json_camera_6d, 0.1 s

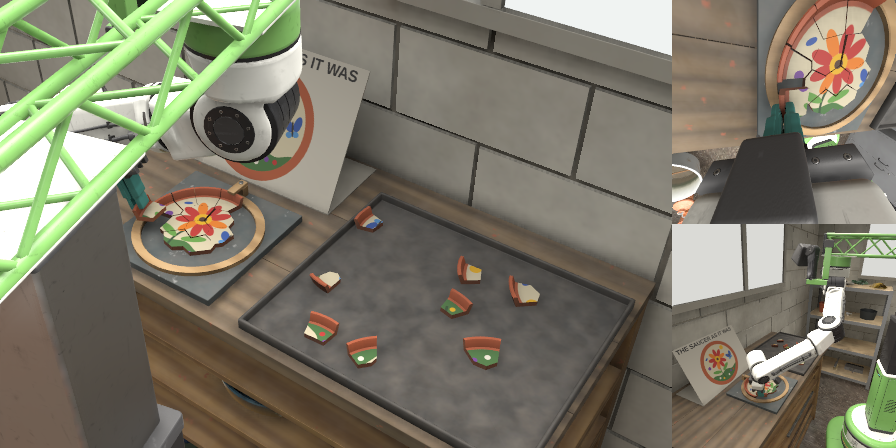R -386 -45 1705, 28 79 54, 92 -7 -39, 7. Base. Camera 1970, 1 -77 -63
{"arm": {"position": [-0.386, -0.045, 1.705], "rotation": [0.270, -0.605, 0.749, 0.920, -0.066, -0.386], "gripper": 0.007}, "base": [0.000, 0.000, 0.000]}

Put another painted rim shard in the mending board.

{"arm": {"position": [-0.385, -0.045, 1.705], "rotation": [0.275, -0.603, 0.749, 0.922, -0.057, -0.384], "gripper": 0.000}, "base": [0.000, 0.000, 0.000]}
